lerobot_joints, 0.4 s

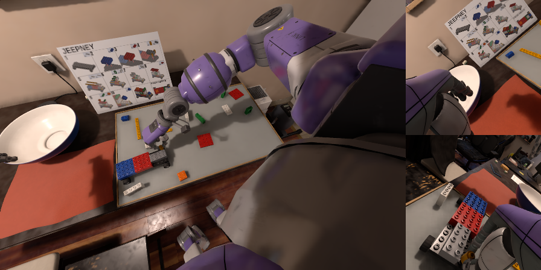R joints 99 46 -114 109 72 -25 -5, 408 -62 76, 0 2 -100, 29 96 2, 3, tips 15 33 124, 16 59 126, 6 45 62, -10 43 56. L joints 99 74 -84 102 86 -47 -2, 515 309 222, 0 0 -100, -87 50 0, 96, tips 15 12 123, 21 -106 124, 4 -106 125, -13 -107 122. Torso joints 461. Base. Head -41 61. Camera 122 -43 579, 37 -32 -87, -66 -75 0
{"right_j1.pos": 99.2, "right_j2.pos": 45.7, "right_j3.pos": -113.8, "right_j4.pos": 109.0, "right_j5.pos": 72.4, "right_j6.pos": -24.6, "right_j7.pos": -5.3, "right_grip.pos": 4, "right_thumb_x.pos": 15.2, "right_thumb_y.pos": 33.5, "right_thumb_z.pos": 124.4, "right_index_x.pos": 16.2, "right_index_y.pos": 58.9, "right_index_z.pos": 125.7, "right_middle_x.pos": 6.5, "right_middle_y.pos": 45.0, "right_middle_z.pos": 62.2, "right_ring_x.pos": -10.4, "right_ring_y.pos": 43.0, "right_ring_z.pos": 56.1, "left_j1.pos": 98.7, "left_j2.pos": 73.8, "left_j3.pos": -84.4, "left_j4.pos": 102.1, "left_j5.pos": 85.8, "left_j6.pos": -46.5, "left_j7.pos": -2.1, "left_grip.pos": 100, "left_thumb_x.pos": 15.1, "left_thumb_y.pos": 12.0, "left_thumb_z.pos": 123.1, "left_index_x.pos": 21.1, "left_index_y.pos": -105.7, "left_index_z.pos": 124.2, "left_middle_x.pos": 4.0, "left_middle_y.pos": -106.2, "left_middle_z.pos": 125.3, "left_ring_x.pos": -12.5, "left_ring_y.pos": -106.9, "left_ring_z.pos": 121.6, "t1.pos": 460.7, "forward.pos": 0.0, "left.pos": 0.0, "turn_left.pos": 0.0, "pan.pos": -41.0, "tilt.pos": 61.0}

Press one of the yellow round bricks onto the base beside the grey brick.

{"right_j1.pos": 98.7, "right_j2.pos": 45.9, "right_j3.pos": -113.6, "right_j4.pos": 109.2, "right_j5.pos": 71.2, "right_j6.pos": -24.5, "right_j7.pos": -4.6, "right_grip.pos": 0, "right_thumb_x.pos": 16.8, "right_thumb_y.pos": 45.4, "right_thumb_z.pos": 120.6, "right_index_x.pos": 17.7, "right_index_y.pos": 47.1, "right_index_z.pos": 121.8, "right_middle_x.pos": 6.4, "right_middle_y.pos": 45.0, "right_middle_z.pos": 62.1, "right_ring_x.pos": -10.6, "right_ring_y.pos": 42.2, "right_ring_z.pos": 55.7, "left_j1.pos": 98.7, "left_j2.pos": 73.8, "left_j3.pos": -84.4, "left_j4.pos": 102.1, "left_j5.pos": 85.9, "left_j6.pos": -46.5, "left_j7.pos": -2.1, "left_grip.pos": 100, "left_thumb_x.pos": 15.1, "left_thumb_y.pos": 12.0, "left_thumb_z.pos": 123.1, "left_index_x.pos": 21.1, "left_index_y.pos": -105.7, "left_index_z.pos": 124.2, "left_middle_x.pos": 4.0, "left_middle_y.pos": -106.2, "left_middle_z.pos": 125.3, "left_ring_x.pos": -12.5, "left_ring_y.pos": -106.9, "left_ring_z.pos": 121.6, "t1.pos": 460.8, "forward.pos": 0.1, "left.pos": 0.0, "turn_left.pos": 0.0, "pan.pos": -41.0, "tilt.pos": 61.0}
